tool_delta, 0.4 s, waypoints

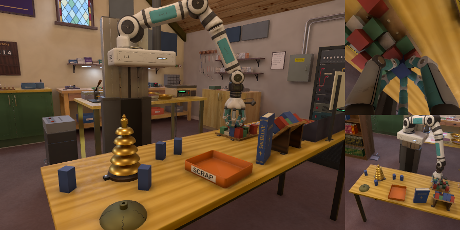R 337 261 1101, 2 100 2, -81 3 -59, 26, tips 0 -24 146, 21 -7 145, 9 17 145, -9 17 145, -21 -7 146. Camera 1055, 0 19 98, 100 -2 0

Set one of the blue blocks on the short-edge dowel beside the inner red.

R498501514500500500485t500528483i467511476m483472476r517472476l535512474
